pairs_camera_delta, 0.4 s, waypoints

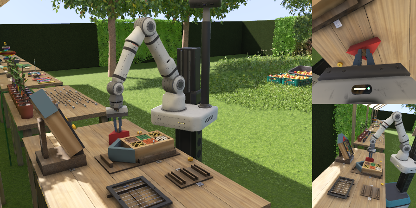R -205 134 1570, 3 97 26, -97 9 -21, 13. Base. Camera 594, -2 -97 -25

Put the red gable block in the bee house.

position x=+1 y=-39 z=-24 rotation rx=-0.1 ry=-6.4 rz=-1.7 grip=-13 | base forward=+0 left=+0 turn_left=+0.0
